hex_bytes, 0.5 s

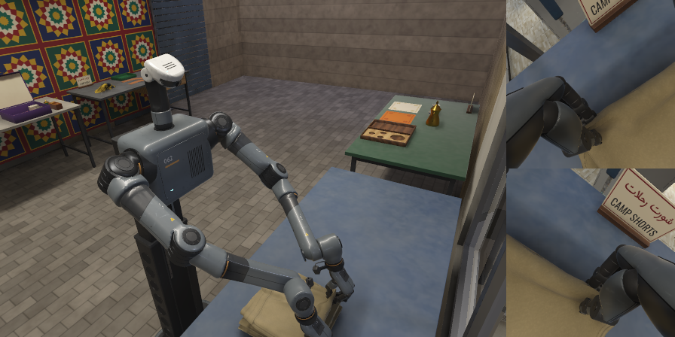R 140 993 629, -23 94 23, 79 32 -52, 4, tips 15 30 124, 24 50 125, 6 53 125, -13 49 122. L 239 996 783, -29 95 13, -80 -32 52, 3, tips 15 -31 124, 24 -50 125, 6 -51 125, -13 -49 122. Base. Camera 1071, -2 49 87, 100 5 0

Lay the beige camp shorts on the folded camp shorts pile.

80484B825800800800FEE8008008008008008008008008008008008007F47A382A8127F57FDFFF800800800800800800800800800800800800800800800
